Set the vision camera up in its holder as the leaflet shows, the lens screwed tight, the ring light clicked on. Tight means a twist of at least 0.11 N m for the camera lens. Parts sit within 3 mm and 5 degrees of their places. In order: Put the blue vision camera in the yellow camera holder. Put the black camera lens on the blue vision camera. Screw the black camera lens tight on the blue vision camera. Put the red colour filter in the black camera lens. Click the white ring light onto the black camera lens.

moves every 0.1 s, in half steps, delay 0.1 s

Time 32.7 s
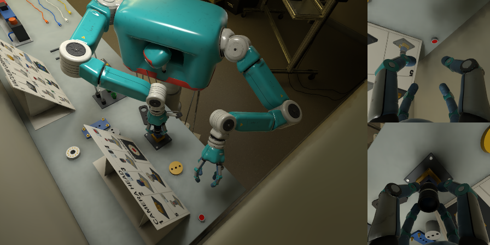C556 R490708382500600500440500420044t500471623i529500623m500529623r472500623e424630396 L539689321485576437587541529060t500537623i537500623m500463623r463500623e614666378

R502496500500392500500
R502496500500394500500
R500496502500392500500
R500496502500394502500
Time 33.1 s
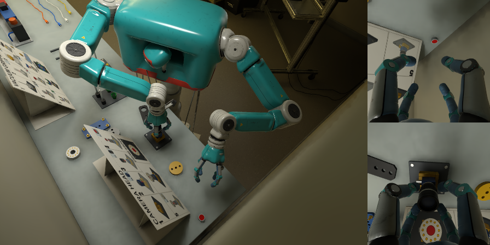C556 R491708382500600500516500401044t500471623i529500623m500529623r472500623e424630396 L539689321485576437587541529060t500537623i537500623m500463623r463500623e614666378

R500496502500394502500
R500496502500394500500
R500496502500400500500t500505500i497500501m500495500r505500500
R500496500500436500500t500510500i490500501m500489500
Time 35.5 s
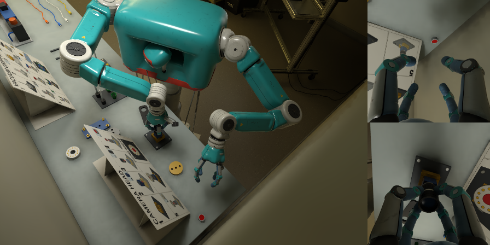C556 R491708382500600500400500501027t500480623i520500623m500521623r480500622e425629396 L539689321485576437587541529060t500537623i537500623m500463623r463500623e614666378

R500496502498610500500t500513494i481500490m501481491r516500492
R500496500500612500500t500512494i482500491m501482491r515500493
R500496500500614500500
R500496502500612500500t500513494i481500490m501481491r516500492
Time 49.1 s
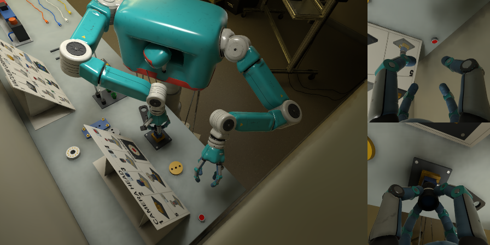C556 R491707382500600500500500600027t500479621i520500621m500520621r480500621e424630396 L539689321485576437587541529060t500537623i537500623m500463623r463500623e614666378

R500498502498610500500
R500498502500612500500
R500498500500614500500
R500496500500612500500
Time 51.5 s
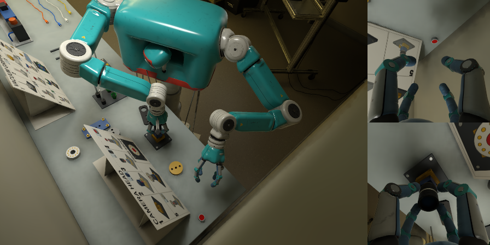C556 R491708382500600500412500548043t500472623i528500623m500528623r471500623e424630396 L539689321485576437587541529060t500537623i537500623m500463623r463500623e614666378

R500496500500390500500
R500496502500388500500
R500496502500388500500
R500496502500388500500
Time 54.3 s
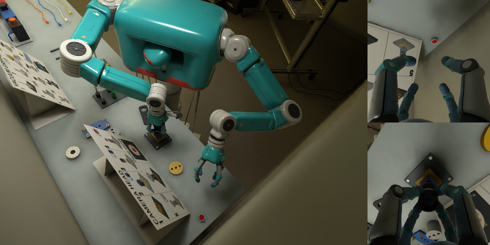C556 R490708382500600500412500452027t500479621i520500622m500520622r480500621e425630396 L539689321485576437587541529060t500537623i537500623m500463623r463500623e614666378

R500494502498612498500
R500494500500612498500
R500496500500612500500
R500496500500610500500
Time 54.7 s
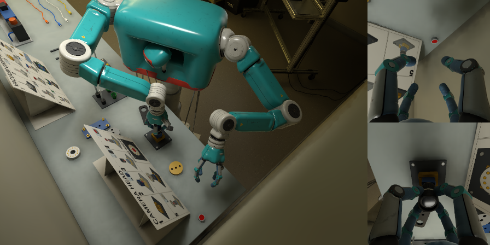C556 R490708382500600500406500533027t500479621i520500622m500520622r480500621e424630396 L539689321485576437587541529060t500537623i537500623m500463623r463500623e614666378

R502496502498610500500
R500496502498612500500
R500496502500612500500
R500496500500612500500
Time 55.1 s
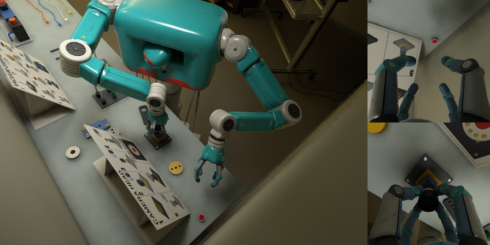C556 R491708382500600500460500592027t500479622i520500622m500520622r480500621e424630396 L539689321485576437587541529060t500537623i537500623m500463623r463500623e614666378

R500496500500612500500
R500496502500610500500
R500496502500612500500
R500494500498612502500
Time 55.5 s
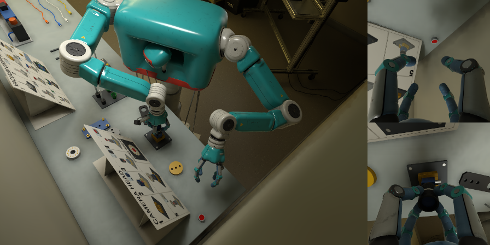C556 R491708382501600500540499592027t500479622i520500622m500520622r480500621e424630396 L539689321485576437587541529060t500537623i537500623m500463623r463500623e614666378

R500494500498604502500e504490500
R500496500500586500500
R500496502500568500500
R500496500500556500500
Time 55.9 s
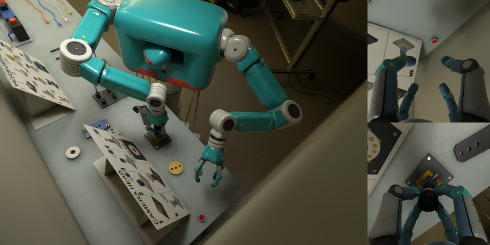C556 R491708382500600500588500548027t500479622i520500622m500519621r479500621e425629396 L539689321485576437587541529060t500537623i537500623m500463623r463500623e614666378

R500496500500536500500
R500496502500518500500
hold
hold
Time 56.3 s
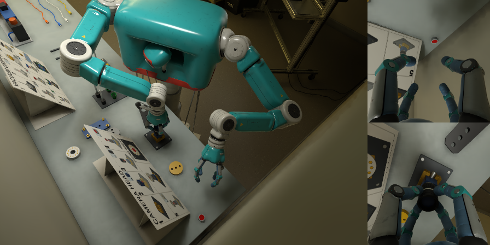C556 R491708382500600500594500534027t500479622i520500621m500519621r479500621e425629396 L539689321485576437587541529060t500537623i537500623m500463623r463500623e614666378

R498496500500516500500
R500496500500530500500
R500496500500524500500
hold
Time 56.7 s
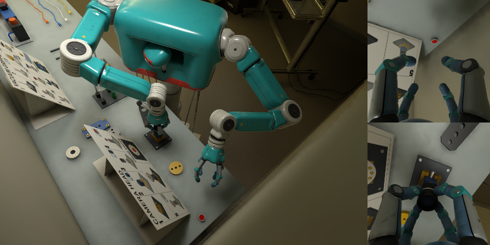C556 R491708382500600500597500522027t500478622i520500621m500519621r480500621e425629396 L539689321485576437587541529060t500537623i537500623m500463623r463500623e614666378

Ri481500490m500482490
hold
Rt500511495i485500493m500486493r515500493 L500498498502500500500t500499500i499500500m500501500r501500500
Rt500504499i495500498m500495498r505500498 L501510484512500497500t500495499i493500499m500507499r507500499
Rt500499500i501500500m500501500r499500500 L500524470524500494500t500498500i498500500m500502500r502500500
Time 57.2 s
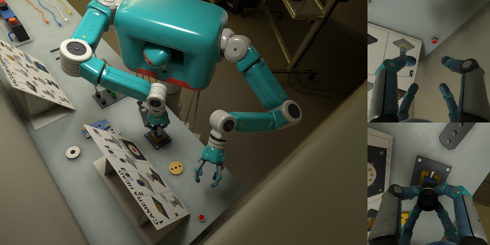C556 R491708382500600500598500522028t500478622i520500622m500519621r479500622e425629396 L539691319486578440587539530057t500535623i535500623m500465623r465500623e613666377

Rt500498500i502500500m500502500r498500500 L499536458536500492500t500494499i493500499m500507499r507500499
Rt500497500i503500500m500503500r497500500 L499540454545500489500t500501500i502500500m500498500r498500500
R500492502t500496500i503500500m500503500r496500500 L499540454551500489500
R500486502t500489501i512500501m500514501r488500501 L501542456551500489500
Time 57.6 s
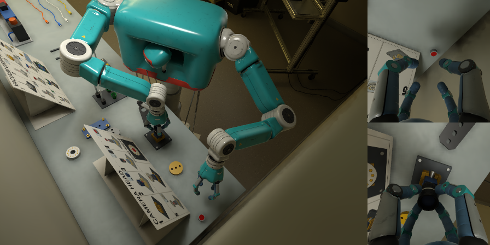C556 R491707382500600500598500521035t500474622i524500622m500523622r476500622e425629396 L539700310493594468589521540054t500534623i533500623m500467623r467500623e602664368

R500472502i512500501r488500501 L501546460549500489500
R496460504t500497501i506500501m500506501r495500501 L502548462543500489500
R473454512496500498500t500493500i509500500m500509500r491500500 L502546470530500494500
R443458520494500498500t500485500i515500500m500515500r485500500 L503536480514500497500
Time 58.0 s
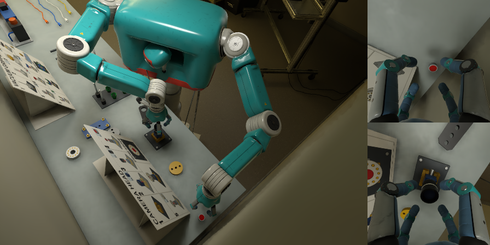C556 R488701383501600499598500521055t500466623i534500623m500534623r466500623e421624397 L539711302499600498590502543056t500535623i535500623m500465623r465500623e585662360

R416464528488500497500m500515500 L503520492
R398472533484500495500i510500500m500510500 L502504498
R390476535482500495500
R388478533482500497500e386468564
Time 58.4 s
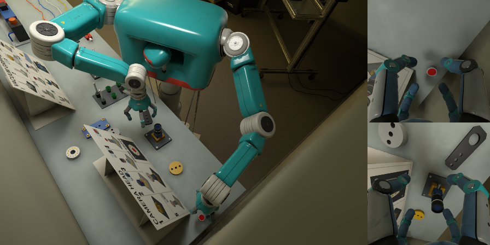C556 R468694389504599488598499521083t500452623i548500623m500548623r452500623e399617405 L540713301500600500590500543056t500535623i535500623m500465623r465500623e583662360

R389478525482500499500e395470573
R391474513484500503500e407474578
R390474497486502507500e417476582
R391474481491502509500e427478583
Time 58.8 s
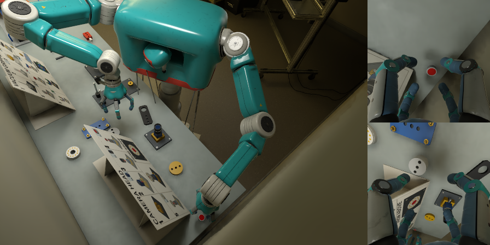C556 R444690392502597476598503520084t500451623i549500623m500548623r452500623e378611423 L540713301500600500590500543056t500535623i535500623m500465623r465500623e583663360

R395474463493500509500e447482574
R404472446495500508500
R411474432503502508500
R417480423508502505500
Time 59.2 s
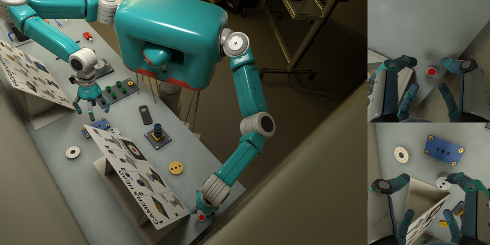C556 R422685381497596473598509520084t500451623i549500623m500548623r452500623e369609435 L540713301500600500590500543056t500535623i535500623m500465623r465500623e583663360

R423498419514500501500
R427520421520500499500
R441550432522500499500
R454574445522500499500
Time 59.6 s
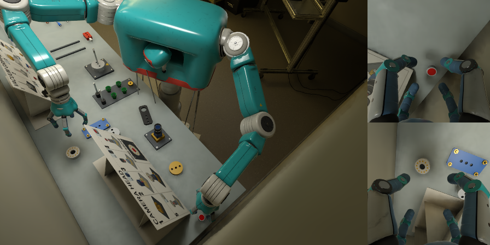C556 R406690365497599487598505520084t500451623i549500623m500548623r452500623e371614430 L540713301500600500590500543056t500535623i535500623m500465623r465500623e583663360

R467592462520500497500e527556452
R481594479516500497500
R491578491508500497500
R496556498504500500500
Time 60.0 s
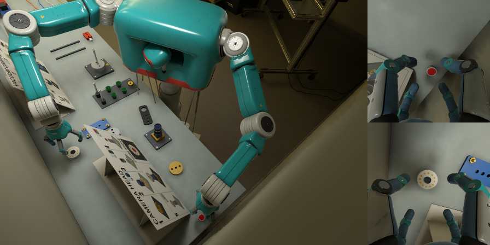C556 R401710360500600500598500521084t500451623i549500623m500548623r452500623e376627421 L540713301500600500590500543056t500535623i535500623m500465623r465500623e583663360

R498528500
hold
hold
hold
L499508486t500495500i496500500m500504500r504500500
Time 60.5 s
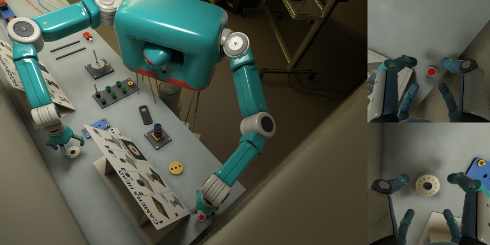C556 R401714359500600500598500521084t500451623i549500623m500548623r452500623e377629420 L540713301500600500590500543056t500535623i535500623m500465623r465500623e583663360

L500522472
R500498502 L500538472t500495500i496500500m500504500r504500500
L499546480t500497500i496500500m500504500r504500500
L499540492i498500500m500502500r502500500
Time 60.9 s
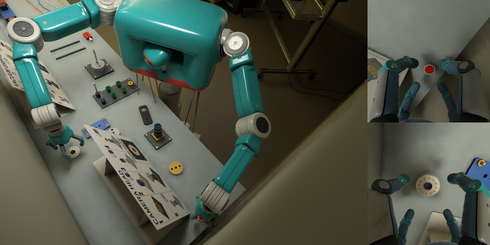C556 R401714359500600500598500521084t500451623i549500623m500548623r452500623e377629420 L539720295500600500590500543047t500529623i531500623m500469623r469500623e575663358

L500528500t500495498i493500498m500508498r508500498
L502514502t500499500i499500500m500501500r501500500
Lt500496499i495500499m500505499r505500499
Lt500501501i500500501m500500501r500500501
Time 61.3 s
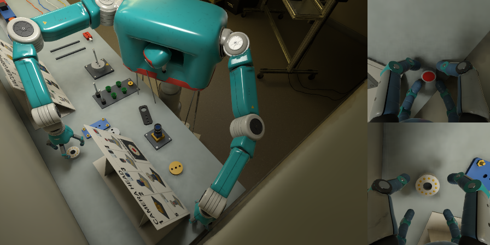C556 R401714359500600500598500521084t500451623i549500623m500548623r452500623e377629420 L539725295500600500590500543039t500526622i527500622m500474622r474500622e573664359

Lt500497499i495500499m500505499r505500499
Lt500495501i496500501m500504501r504500501
Lt500490501i490500501m500510501r510500501
Lt500496501i497500501m500502501r502500501
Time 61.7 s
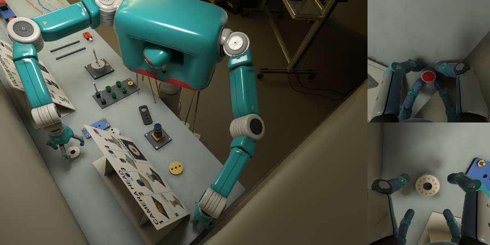C556 R401714359500600500598500521084t500451623i549500623m500548623r452500623e377629420 L539725295500600500590501543028t500520623i521500623m500479623r479500623e574664359

Lt500496499i493500498m500507498r507500498
Lt500493497i488500495m500512495r512500495
Lt500491496i487500494m500514494r514500494
L500498502
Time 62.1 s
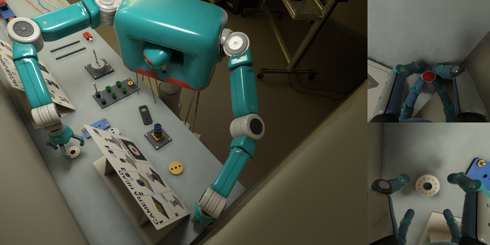C556 R401714359500600500598500521084t500451623i549500623m500548623r452500623e377629420 L539725295500600500590500543021t500517623i517500622m500483622r483500622e574664359

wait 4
L500496502
L500492502
L500486502
L502466500
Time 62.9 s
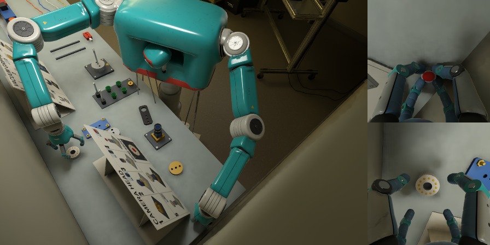C556 R401714359500600500598500521084t500451623i549500623m500548623r452500623e377629420 L539725295500600500590500543021t500517623i517500622m500483622r483500622e574664359

L500448500
L500440502
L500444502
L500462502
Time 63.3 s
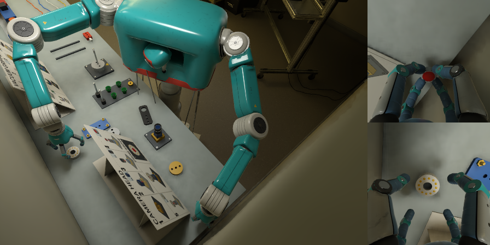C556 R401714359500600500598500521084t500451623i549500623m500548623r452500623e377629420 L539715295500600499590501543021t500517623i517500622m500483622r483500622e577660358

hold
hold
hold
hold
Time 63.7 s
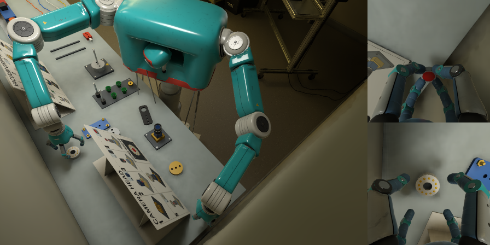C556 R401714359500600500598500521084t500451623i549500623m500548623r452500623e377629420 L539712295500600500590500543021t500517623i517500622m500483622r483500622e577660357

L489490521494500500500
L477480544486500503500
L470472564474500506500
L465468572469500510500
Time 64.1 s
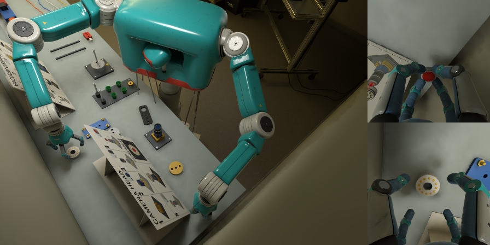C556 R401714359500600500598500521084t500451623i549500623m500548623r452500623e377629420 L535709302498599489590507543021t500517623i517500622m500483622r483500622e586664361

L459466581465500514500
L456464587459500517500
L452462593461502519500
L452462597467502522500
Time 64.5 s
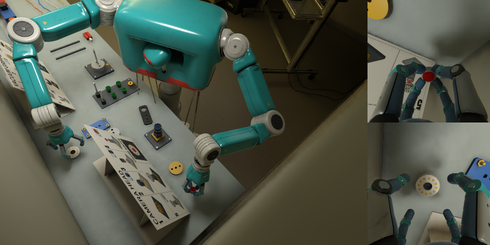C556 R401714359500600500598500521084t500451623i549500623m500548623r452500623e377629420 L526702320487591462588529538021t500517623i517500622m500483622r483500622e598670369

L450462597479502519500
L448462596493502514500
L446464596507504510500
L446466594516504505500e449506479
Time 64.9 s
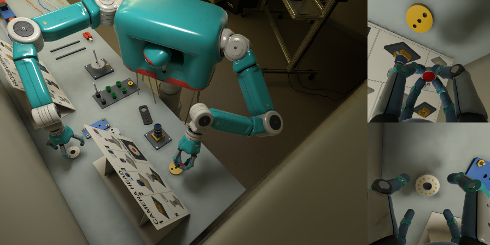C556 R401714359500600500598500521084t500451623i549500623m500548623r452500623e377629420 L515695341475586455585542534021t500517623i517500622m500483622r483500622e595675371

L448468594528504498500e435482462
L448472592537504490500e426452447
L448478590541502481500e416438443
L448480590540502475500e408430448
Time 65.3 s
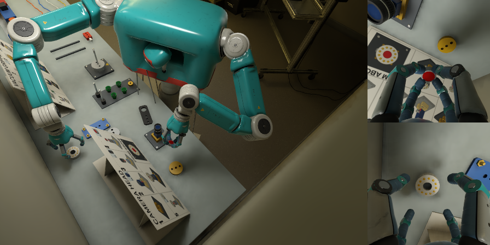C556 R401714359499600500598501521084t500451623i549500623m500548623r452500623e377629420 L504690361481596478587527540020t500517623i517500622m500483622r483500622e580667361

L448492590536502476500e407432460
L452506587528500476500e412438472
L464522566519500483500e433458486
L479532541509500489500e464478494
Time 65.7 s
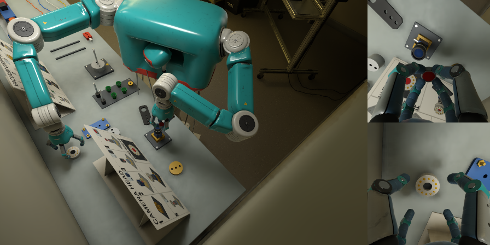C556 R401714360500600500598500521084t500451623i549500623m500548623r452500623e377629420 L495692379498600498590502543020t500517622i517500622m500483622r483500622e562655355

L491526519e486494499
L498510506502500500500e500496498
Li489501495r513501494e502498500
hold
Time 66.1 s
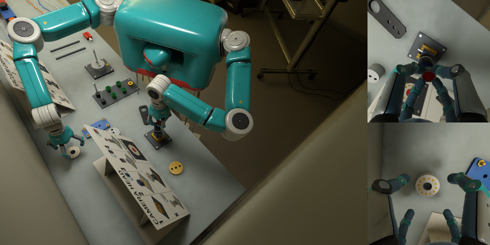C556 R401714359500600500598500521084t500451623i549500623m500548623r452500623e377629420 L494696381500600500590500544020t500517622i517500622m500483622r483500622e560653355

L500496502
L498500502
L496504502
L494506504
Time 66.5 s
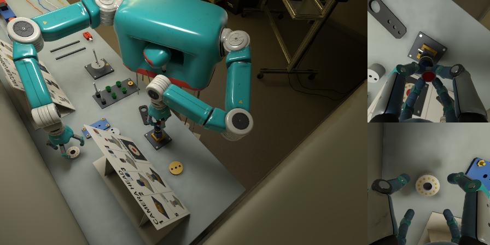C556 R401714359500600500598500521084t500451623i549500623m500548623r452500623e377629420 L493697381500600500590500544020t500517622i517500622m500483622r483500622e559654355

L492506505
L494508502i489501495r513501494
L498512502i489501495r513501494
L500512502i489501495r513501494
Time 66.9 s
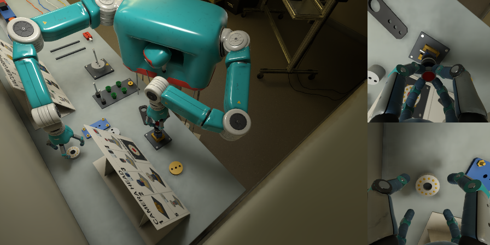C556 R401714359500600500598500521084t500451623i549500623m500548623r452500623e377629420 L492699382500600500590500544020t500517622i517500622m500483622r483500622e559656355

L500508502i489501495r513501494
L500504502i489501495r513501494
L500504502i489501495r513501494
Li489501495r513501494
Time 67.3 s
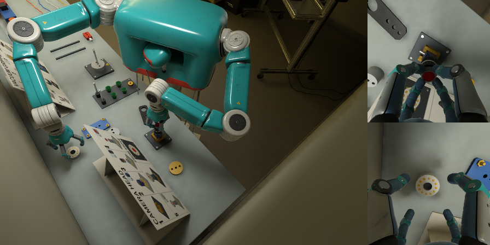C556 R401714359500600500598500521084t500451623i549500623m500548623r452500623e377629420 L492702382500600500590500544020t500517622i517500622m500483622r483500622e559657356

Li489501495r513501494
Li489501495r513501494
Li489501495r513501494
Rt500502500i498500500m500498500r502500500 Lt500493497i490501496m500511496r511501495
R500508500t500505500i495500500m500495500r505500500 Lt500497499i496501498m500505498r505501498
R500526500t500505500 Lt500501500i501500500m500500499r499500500
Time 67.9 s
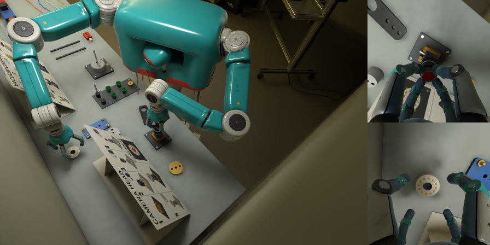C556 R401715359500600500598500521080t500453623i547500623m500547623r454500623e377630420 L492702382500600500590500544021t500517623i517500622m500483623r483500622e559657356

R502542500t500502500i497500500m500497500 Lt500502500i502500500m500498500r498500500
R502548498t500507499i489500499m500489499r511500499 Lt500503500i503500500m500497500r497500500
R500542500t500501500i498500500m500498500r502500500 Lt500504500i503500500m500496500r496500500
R502528502t500508499i490500499m500490499r510500499 Lt500510500i509500500m500491500r491500500
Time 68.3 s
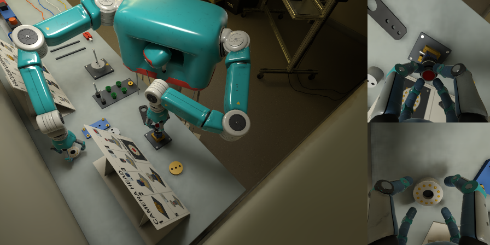C556 R401725359500600500598500521067t500459623i539500623m500539623r461500622e379636418 L492702382500600500590500544028t500520623i520500622m500480623r480500623e559657356

R502514502t500504500i496500500m500496500r504500500 L500494502t500516500i516500500m500484500r484500500
Rt500511500i495500500m500495500r504500500 L502492502
R500498502t500504501i496500501m500496501r504500501 L502486502
Rt500504501i496500501m500496501 L502478500t500503500m500496500r496500500
